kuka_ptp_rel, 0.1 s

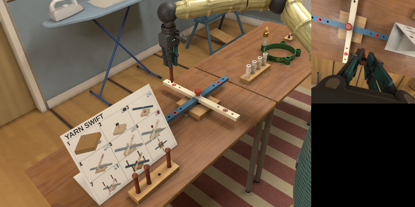R joints 121 46 66 91 -69 -89 61, 796 -292 275, 0 1 -100, 35 94 1, 18. Torso joints 493. Base. Camera 238 751 959, 42 -67 -61, -88 -48 -9

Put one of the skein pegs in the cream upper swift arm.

PTP_REL {A1 -0.46, A2 0.54, A3 -0.02, A4 -2.10, A5 -0.49, A6 -0.51, A7 -2.45}
GRIP(1.2)
